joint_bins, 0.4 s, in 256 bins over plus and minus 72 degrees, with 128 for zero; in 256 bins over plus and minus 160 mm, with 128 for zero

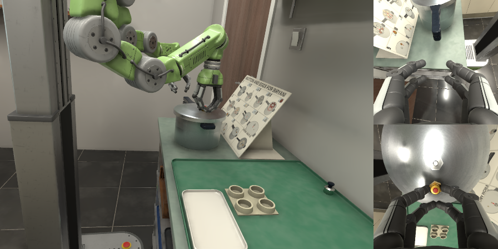R joints -32 -8 57 70 105 165 131, 430 24 166, 0 0 -100, 99 11 0, 18, tips 18 -17 146, 18 17 146, -18 7 142, -18 -5 143. L joints 55 9 65 16 107 -163 26, 403 443 152, 12 -66 -74, -99 -2 -14, 40, tips 18 28 147, 18 -28 147, -18 -28 146, -18 28 146. Torso joints 807. Base. Camera 163 -843 409, 21 92 -33, 98 -19 10

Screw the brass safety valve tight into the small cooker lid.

128 127 129 127 130 126 134 7 128 122 131 128 136 131 128 130 130 128 126 130 128 128 128 128 128 128 128 81 128 128 128 128 128 128 128 128 128 128 128 128 128 128 128 128
